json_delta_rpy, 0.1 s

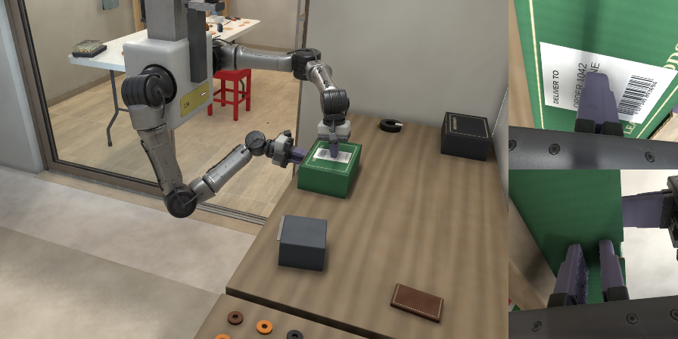R 505 -17 54, 100 0 -10, 10 0 100, 16. L 605 -16 95, 14 0 -99, -99 0 -14, 0. Base. Camera 814 -1299 739, -31 81 -49, 93 37 3

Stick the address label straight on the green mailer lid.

{"left": {"position": {"x": -9.3, "y": -0.3, "z": 0.2}}}
